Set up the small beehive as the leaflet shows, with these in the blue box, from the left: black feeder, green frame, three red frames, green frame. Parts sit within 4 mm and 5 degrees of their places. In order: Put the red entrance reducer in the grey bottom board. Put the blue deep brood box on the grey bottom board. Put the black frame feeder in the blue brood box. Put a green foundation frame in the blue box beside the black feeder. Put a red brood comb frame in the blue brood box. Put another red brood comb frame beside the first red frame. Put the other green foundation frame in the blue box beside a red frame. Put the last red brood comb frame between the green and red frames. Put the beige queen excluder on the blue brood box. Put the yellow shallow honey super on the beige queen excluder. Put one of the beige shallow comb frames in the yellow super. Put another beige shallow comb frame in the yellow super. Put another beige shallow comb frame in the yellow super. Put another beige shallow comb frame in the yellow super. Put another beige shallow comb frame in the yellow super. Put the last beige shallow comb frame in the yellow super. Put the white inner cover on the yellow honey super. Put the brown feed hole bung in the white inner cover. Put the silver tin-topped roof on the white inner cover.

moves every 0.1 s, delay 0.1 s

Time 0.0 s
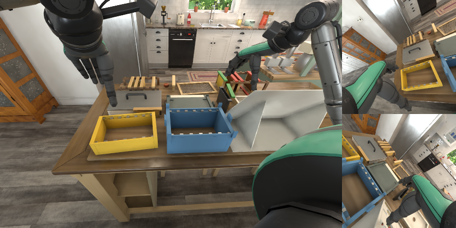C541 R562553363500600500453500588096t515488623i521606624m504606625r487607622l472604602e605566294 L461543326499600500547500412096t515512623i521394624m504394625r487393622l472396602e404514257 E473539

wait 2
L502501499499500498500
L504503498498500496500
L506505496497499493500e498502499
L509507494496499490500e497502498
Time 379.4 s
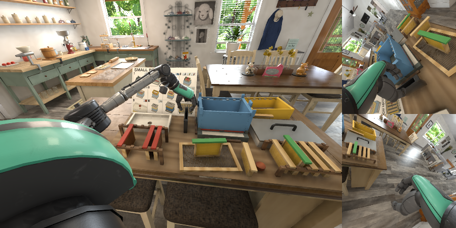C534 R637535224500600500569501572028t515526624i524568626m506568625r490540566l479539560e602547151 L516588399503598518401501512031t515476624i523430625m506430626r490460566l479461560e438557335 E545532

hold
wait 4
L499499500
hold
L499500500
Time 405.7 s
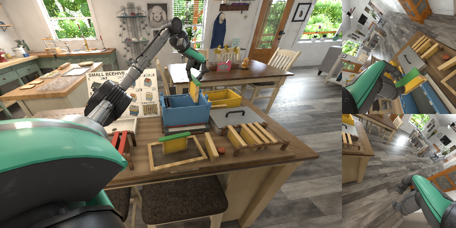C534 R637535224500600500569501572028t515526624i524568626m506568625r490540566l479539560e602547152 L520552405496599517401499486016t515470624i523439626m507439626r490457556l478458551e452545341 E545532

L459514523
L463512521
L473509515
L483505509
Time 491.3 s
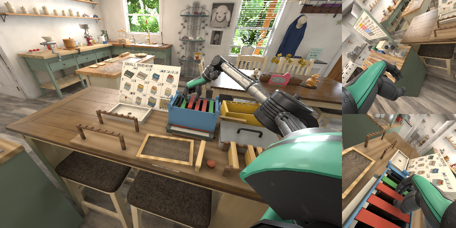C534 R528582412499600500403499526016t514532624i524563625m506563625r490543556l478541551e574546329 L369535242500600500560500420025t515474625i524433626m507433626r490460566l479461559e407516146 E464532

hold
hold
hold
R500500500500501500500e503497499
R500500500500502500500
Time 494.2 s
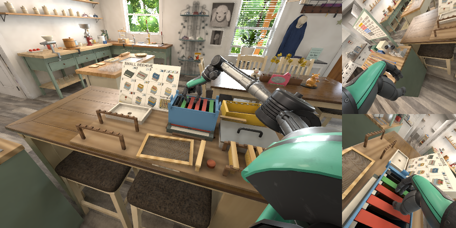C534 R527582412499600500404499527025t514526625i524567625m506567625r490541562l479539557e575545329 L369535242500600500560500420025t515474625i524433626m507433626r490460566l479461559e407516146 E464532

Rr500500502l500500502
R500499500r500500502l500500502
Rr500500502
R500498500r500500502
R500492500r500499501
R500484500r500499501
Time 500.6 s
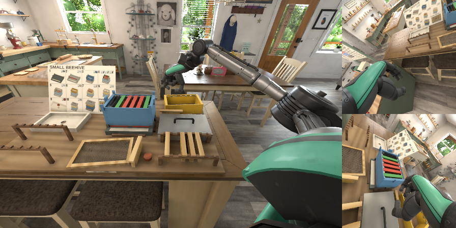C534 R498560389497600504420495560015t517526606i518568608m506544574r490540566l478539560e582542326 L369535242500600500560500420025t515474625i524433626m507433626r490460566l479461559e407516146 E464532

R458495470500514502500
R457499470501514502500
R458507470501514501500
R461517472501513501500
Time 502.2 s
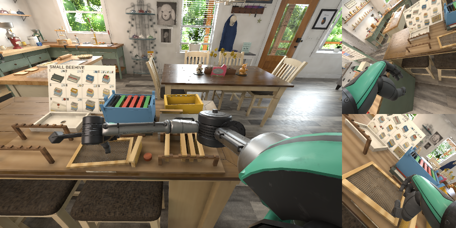C534 R437604345499599513480487597015t517526606i518568608m506544574r490540566l478539560e529564329 L370535242500600500560500420025t515474625i524433626m507433626r490460566l479461559e407516146 E464532

R474529481502509500500e464512483
R481521486501507501500
R488513491
R495505496500501500500
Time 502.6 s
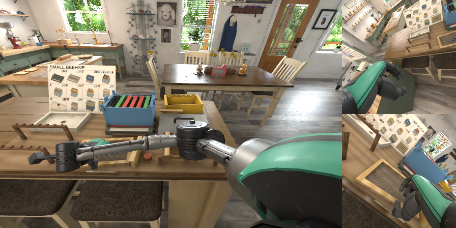C534 R429614339500599514489486598015t517526606i518568608m506544574r490540566l478539560e517568323 L370535241500600500560500420025t515474625i524433626m507433626r490460566l479461559e407516146 E464532

hold
hold
hold
hold
R500509502500500501500
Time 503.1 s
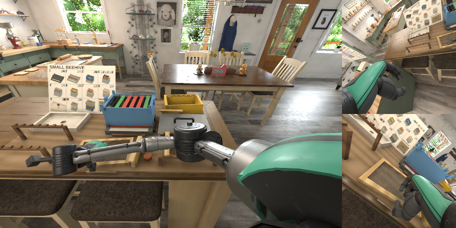C534 R428614339500599514490486598015t517526606i518568608m506544574r490540566l478539560e516568322 L369535242500600500560500420025t515474625i524433626m507433626r490460566l479461559e407516146 E464532

R501518503499500502500
R502519502499500502500
R501514501
R501508500
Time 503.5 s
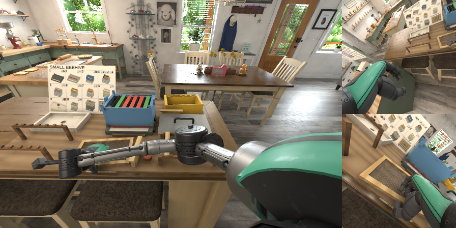C534 R429620339498599513490486599015t517526606i518568608m506544574r490540566l478539560e517571321 L369535241500600500560500420025t515474625i524433626m507433626r490460566l479461559e407516146 E464532

R500503499
Rt500500501
hold
Rt501501501i500497500
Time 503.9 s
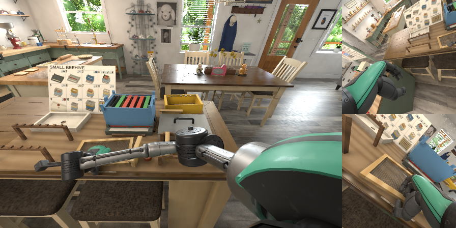C534 R428622339498599513490486599014t517527605i518568608m506544574r490540566l478539560e517572321 L369535242500600500560500420025t515474625i524433626m507433626r490460566l479461559e407516147 E464532

Rt501504501i500495500
hold
Ri501495500
Rt501503500i501495500
Ri501495500
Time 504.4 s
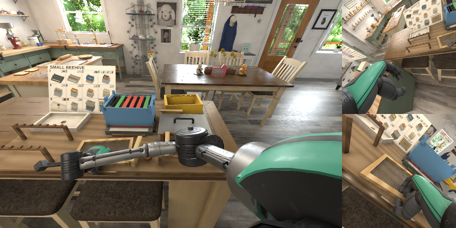C534 R428621339498599513490486599008t517529606i518562608m506544574r490540566l478539560e517572321 L369535242500600500560500420025t515474625i524433626m507433626r490460566l479461559e407516147 E464532

Rt500503500i500495500
Rt500503501i500496501
Rt500499500i499500500
Rt501504498i501497498m500500499r500500499l501500499
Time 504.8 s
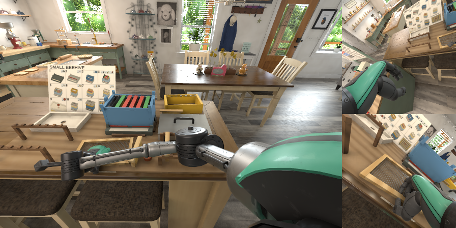C534 R428621340497599514490486599005t517531607i518559608m506544574r490540566l478539560e517571321 L369535242500600500560500420025t515474625i524433626m507433626r490460566l479461559e407516147 E464532

Rt501508496i501493496m500500497r500500497l501500497
Rt501511495i502490495
Rm500500497r500500497
Rt501511495i502489495m500500497r500500497l501500497
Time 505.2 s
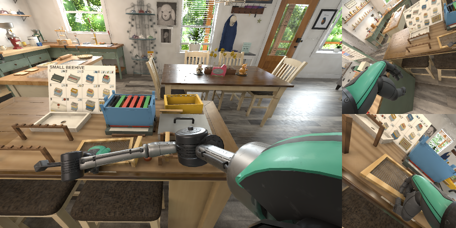C534 R428622339498599514490486599004t518533606i518559607m506544571r490540563l479539557e517572321 L369535242500600500560500420025t515474625i524433626m507433626r490460566l479461559e407516147 E464532

Rm500500497
Rm500500497r500500497
Rm500500497r500500497l500500498
R500500501
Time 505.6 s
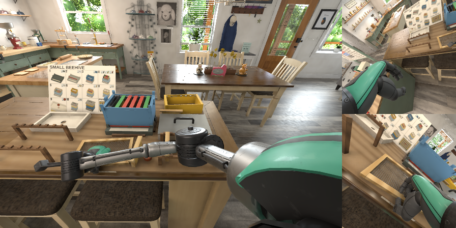C534 R428621339498599513490486599003t517533606i518559607m506544567r490540560l479539554e517572321 L369535242500600500560500420025t515474625i524433626m507433626r490460566l479461559e407516147 E464532

R500492501m500500497r500501497l500500498
R500483501
R500474500e500488506
R501470500i503488493m500501498r499501499l500501499
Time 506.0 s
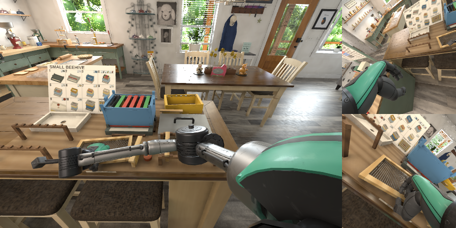C534 R429615339498599513490487599003t517533606i518559608m506544565r491541557l479539552e518569322 L369535241500600500560499420025t515474625i524433626m507433626r490460566l479461559e407516146 E464532

R500468500
R500469499
R500469500i499489493r500501499l500501499
R500470500
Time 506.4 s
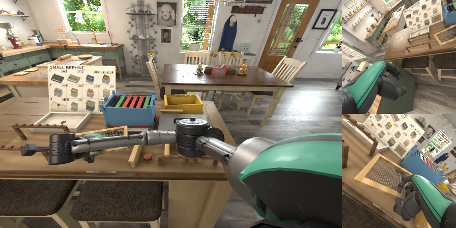C534 R429602339498599513490487599003t517533607i522558608m506545563r490541557l478541552e517565324 L369535242500600500560500420025t515474625i524433626m507433626r490460566l479461559e407516146 E464532

R500470500
R500470499e497485505
R500469499
R500469500
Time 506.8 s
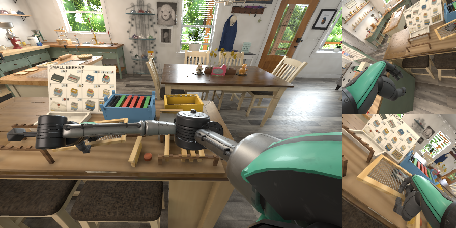C534 R429589339498599513490487599004t517533607i519559608m506545563r490542556l478541551e516559326 L370535241500600500560500420025t515474625i524433626m507433626r490460566l479461559e407516146 E464532

R500470500
R500470500
R500470500
R500469500t503511494r500501500l500501500
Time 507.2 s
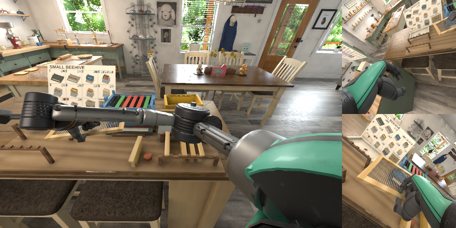C534 R429576339498599513490487599004t517533607i519559608m506545563r490542556l478541551e514554327 L370535241500600500560500420025t515474625i524433626m507433626r490460566l479461559e407516146 E464532

R500469500
R500470500e496483501
R500470500e496482501
R500469500e495483500
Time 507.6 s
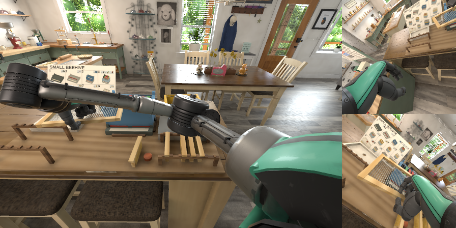C534 R429563339498599513489487599004t517533607i519559608m506545563r490543556l478542551e512547327 L369535242500600500560500420025t515474625i524433626m507433626r490460566l479461559e407516146 E464532

R501470503e498481501
R503470507e502476503
R505468514e505470504
R508466521501501500500e509467504
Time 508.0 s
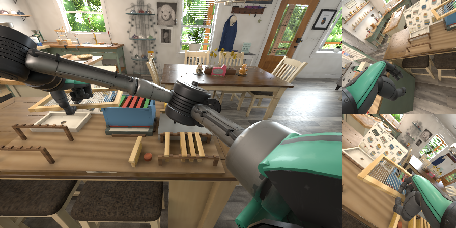C534 R430550342498599513489487599004t517533607i519559608m506545563r490543556l478542551e512537328 L369535242500600500560500420025t515474625i524433626m507433626r490460566l479461559e407516146 E464532

R511464529502502501500e513466504
R513465536
R514467539501502500500
R514466540502502500500
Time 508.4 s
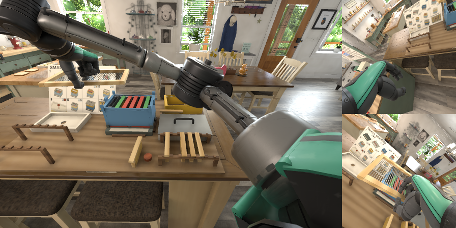C534 R435536356498599514492486599004t517533607i519559608m506545563r490543556l478542551e517526329 L369535242500600500560500420025t515474625i524433626m507433626r490460566l479461559e407516146 E464532

R514466540502502501500
R514466539502502501500
R514466539502502500500
R514466539503502500500
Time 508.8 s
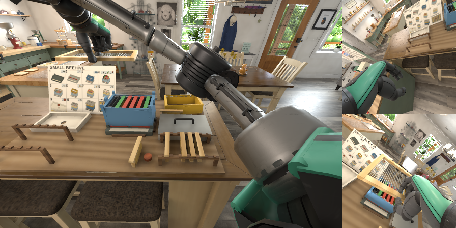C534 R441521374498599516495484599004t517533607i519559608m506545563r490543556l478542551e517518328 L369535242500600500560500420025t515474625i524433626m507433626r490460566l479461559e407516146 E464532

R513466540503502500500
R513471539503502501500
R512492534502502501500
R509517528502502500500
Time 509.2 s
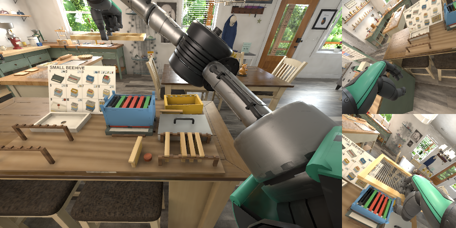C534 R446511390498599517498483598004t517533607i519559608m506545563r490543556l478542551e514511324 L369535242500600500560500420025t515474625i524433626m507433626r490460566l479461559e407516146 E464532

R505538517
R502549506
R501553501
R500553499
